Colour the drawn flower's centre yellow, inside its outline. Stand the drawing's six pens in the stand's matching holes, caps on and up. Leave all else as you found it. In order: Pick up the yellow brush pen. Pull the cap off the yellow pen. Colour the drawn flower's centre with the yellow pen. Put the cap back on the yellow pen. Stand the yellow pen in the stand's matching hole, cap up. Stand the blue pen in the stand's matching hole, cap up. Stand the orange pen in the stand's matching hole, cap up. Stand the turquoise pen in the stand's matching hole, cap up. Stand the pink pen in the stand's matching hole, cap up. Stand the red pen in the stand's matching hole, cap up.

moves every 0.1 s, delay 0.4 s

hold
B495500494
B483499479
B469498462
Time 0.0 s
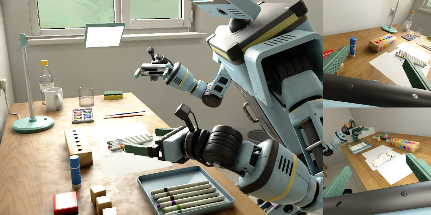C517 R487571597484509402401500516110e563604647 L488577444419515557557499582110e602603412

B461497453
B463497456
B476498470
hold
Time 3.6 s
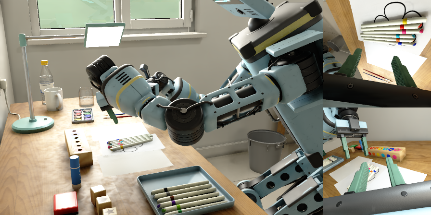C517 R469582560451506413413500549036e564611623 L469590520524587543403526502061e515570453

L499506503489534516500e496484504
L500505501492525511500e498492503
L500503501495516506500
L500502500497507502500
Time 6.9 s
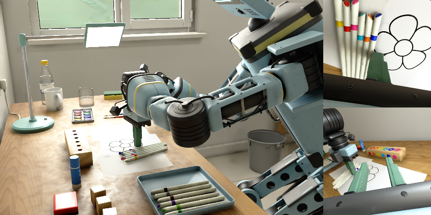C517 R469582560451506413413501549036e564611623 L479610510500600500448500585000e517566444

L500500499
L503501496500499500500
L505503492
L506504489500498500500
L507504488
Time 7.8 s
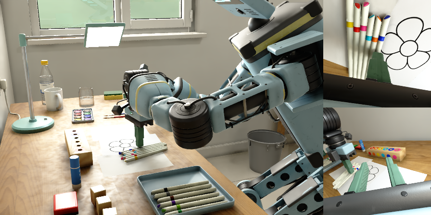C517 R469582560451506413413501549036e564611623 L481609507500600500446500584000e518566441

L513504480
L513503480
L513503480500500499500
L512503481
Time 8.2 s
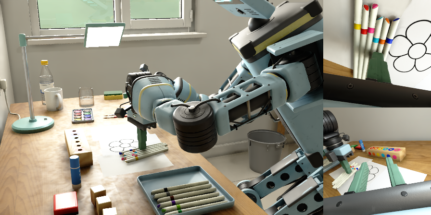C517 R469582560451506413413501549036e564611623 L484610502499600500446500584000e520567437

L511503483
L510503485
L510503485
L509503485
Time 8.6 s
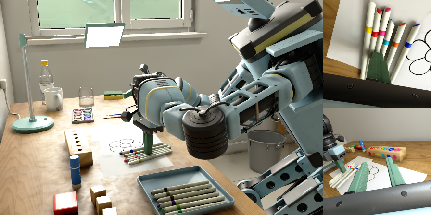C517 R469582560451506413413501549036e564611623 L489610494499600500446500584000e525567428

L509503485
L509503486
L509502486
L507500488500500499517
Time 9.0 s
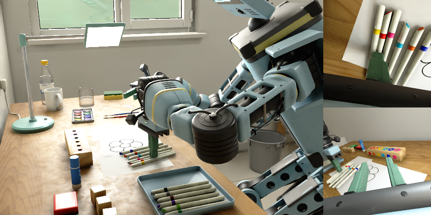C517 R469582560451506413413501549036e564611623 L494610488499600500446500584000e529567421

L499497492500499499500
L490494496500499500500
L486492498500499500500
L487493499500499500500
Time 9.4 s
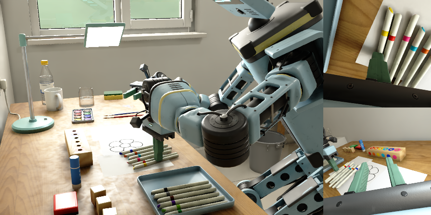C517 R469582560451506413413501549036e564611623 L497610482500600500446500584000e534566416

L492496500
hold
hold
L503503504502500502483
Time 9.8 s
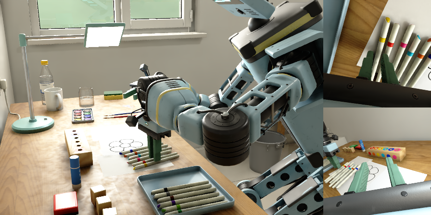C517 R469582560451506413413501549036e564611623 L494608480500600500445500583017e534565415

L505506508504500503500
L505508507504501503500
L504508504503501502500
L505506499
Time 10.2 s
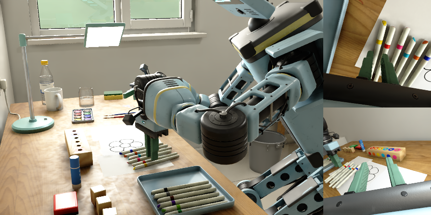C517 R469582560451506413413501549036e564611623 L492607480500600500444500583017e533564416

L506503493501500500500
L509503488
L509503487
L507499490
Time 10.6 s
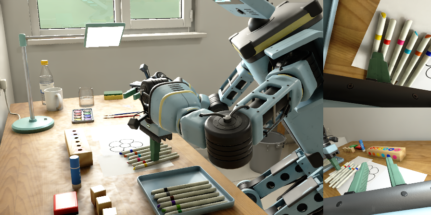C517 R469582560451506413413501549036e564611623 L494610483496600505445493583000e535566414

L504494494500500499522
L498493497498500498500e496493501
L494495499497500498500
L492496500496500498500
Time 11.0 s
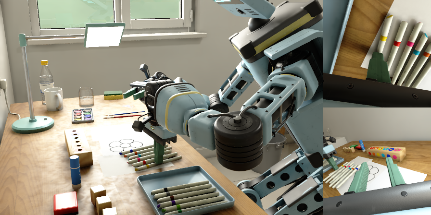C517 R469582560451506413413500549036e564611623 L497610478496600506445493583000e539565410

L492497500496500498500
L495498500
L498499500499500499500
hold
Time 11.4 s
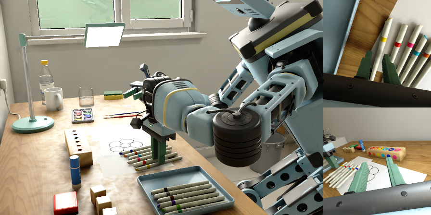C517 R469582560451506413413501549036e564611623 L497608477498600503445496583022e539563410

hold
L501503501
L501506501500501500500
L501509500
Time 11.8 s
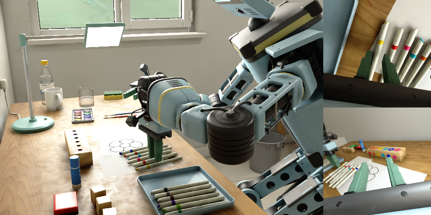C517 R469582560451506413413501549036e564611623 L495607477500600500445500584022e536563413

L500510500500501500500
L500510500
L500508500
L500504500
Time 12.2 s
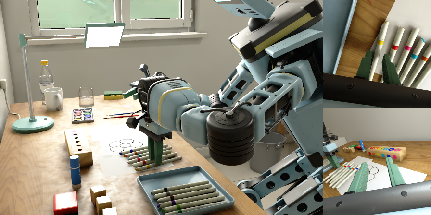C517 R469582560451506413413501549036e564611623 L495609477500600500446500584022e536563413

L500501500
L500500500500500500478
hold
hold
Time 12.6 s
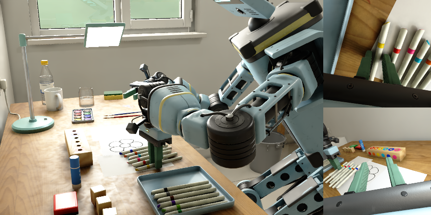C517 R469582560451506413413501549036e564611623 L495612477500600500446500584022e536565413

hold
hold
hold
L500495500
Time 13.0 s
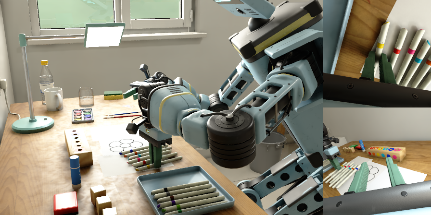C517 R469582560451506413413501549036e564611623 L495612477500600500446500584010e536565413

L500490501
L498483503502497500500
L496479507505492500500
L492479513509485500500
L488481518512479499500
L485482522514474499500
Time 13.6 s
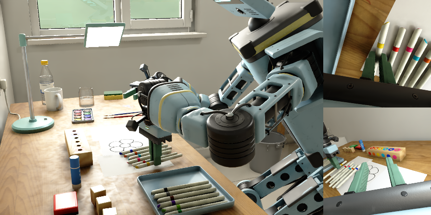C517 R469582560451506413413501549036e564611623 L495609477500600500446500584010e536564413

L485483523515472499500
R502500497499500497500 L484484523515472499500
R504500492498501493500 L483484523516472499500
R507501486497501486500 L483484523516472499500e499502501
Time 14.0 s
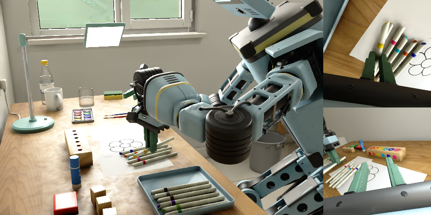C517 R469582560451506413413501549036e564611623 L491601483499599515427489567010e535563414

R511502481495501481500 L483484522516472499500
R513502478494502478500e499503491 L484484522516474497500
R513501476494502477500e498502488 L484486523518475495500
R512502475494502476500e496501486 L484489523519476492500
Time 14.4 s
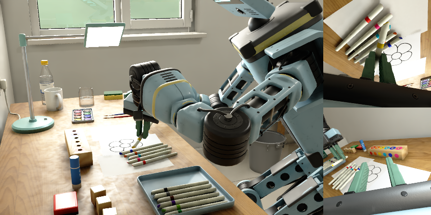C517 R470582557451508413414508550036e564611623 L484594494489593535406479527010e534565415

R511502476495502477500e495501486 L484492522520478491500
R507503475496501482500 L484492522521479490500
R501504475497501488500 L484492522522479489500
R494506474498500493500 L484491521522479489500
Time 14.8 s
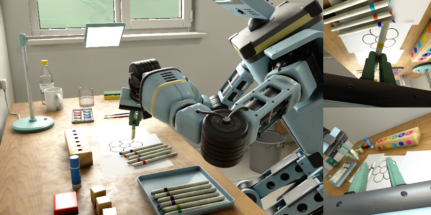C517 R476583548453517414423539550036e564612620 L477587503477583551403483484010e533566417

R489506474 L484492522522479489500
R488507475 L484492520521479490500
R488506477 L485493518519481491500
R491505482 L489494514514486493500
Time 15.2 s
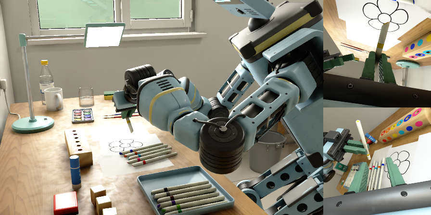C517 R478584537456523413436559548036e561613613 L470584513470568567412508453010e533572420

R494503489 L493496509509491495500
R497501495 L496498504505495498500
hold
hold
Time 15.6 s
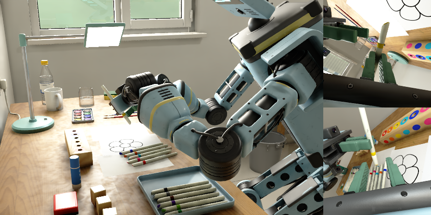C517 R473587526457523413436560548036e557611605 L463580521458551575432536437010e533579425

hold
R497503493
R493506485
R491507480
R491506481
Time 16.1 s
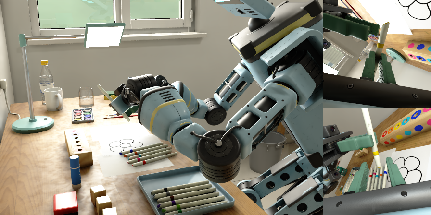C517 R471587524456523413436560548036e556611603 L461579523455548575437542435010e533582427

R493505485
R495503490
hold
hold
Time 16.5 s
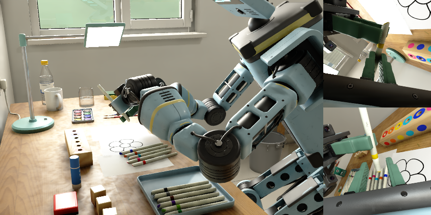C517 R469590519456523413436560548036e554610599 L462579523455548575437542435010e533582427

R500500500500500500464
hold
hold
hold
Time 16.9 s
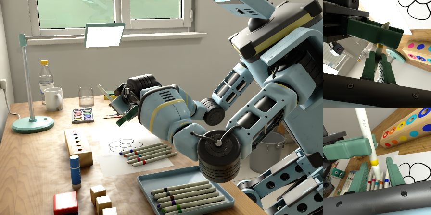C517 R467591514456523413436560548036e553609596 L462579523455548575437542435010e533582427

hold
hold
L500500500500500500512
hold
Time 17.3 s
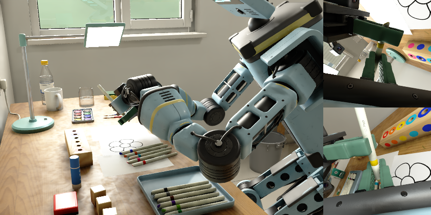C517 R467591514456523413436560548011e553609596 L462579523455548575437542435010e533582427

hold
hold
R500500500502499502500 L501500500
R500501501505497505500 L502500499
R500501501509494508500 L503500497499501499500
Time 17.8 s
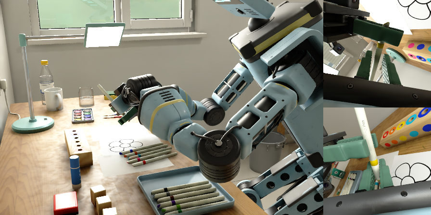C517 R467591514456523413436560548011e553609596 L462579523455548575437542435022e533582427

R501501501512492512500 L504500496
R501501501514491514500 L504500496499501499500
R501502501515490516500 L506502496499501498500
R500502501516489517500 L506502496499501498500
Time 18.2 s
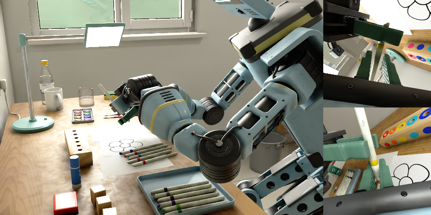C517 R467591514458525413432554549011e552608597 L462579522455548575437542435022e533582427

R500502501517489517500 L506503497498501499500
R501502501516489516500e488487505 L506504498498501499500
R501502501515490514500 L505505498
R500501502513492512500 L505505498499500499500
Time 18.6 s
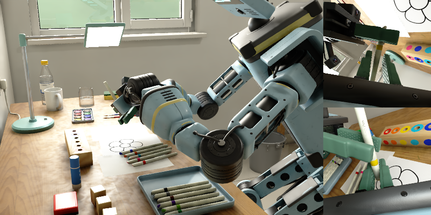C517 R467592515463535414416527546011e546604601 L464580521457550575437543435022e534581425

R500501502511493510500 L504503499499500499500
R500501501507495507500 L502502500
hold
L500501500500501500478
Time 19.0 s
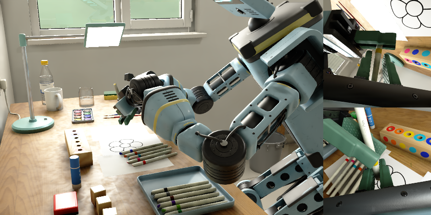C517 R467593515467547418407496535011e541598604 L467582520458552574437542435022e535581423

L500500500
hold
hold
L500499500
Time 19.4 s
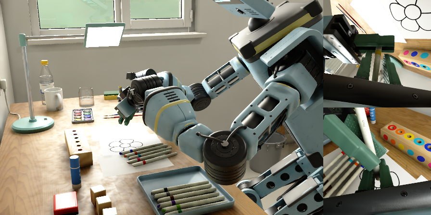C517 R467593515468551420405485529011e539595606 L467582519459553574437542435022e536581423

R500501501 L500497499
R500502501 L500496498
R500504502 L499494496
R500506503 L499491495
R500507504 L499489493
